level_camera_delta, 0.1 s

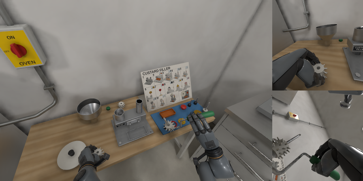R 264 443 327, -14 -15 98, -48 -86 -20, 19, tips 17 25 123, 25 61 125, 6 60 125, -14 60 121. L -201 631 246, 21 88 42, 82 8 -57, 43, tips 17 -17 123, 26 -72 124, 6 -79 125, -13 -41 58. Base. Camera 670, 0 64 77, 100 0 0

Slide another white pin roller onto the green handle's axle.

R500499500500500500486t503535486i499483494m500489496r500497499 L502462501503504499485t500486498i499505499m500511498r500500500 B500500500
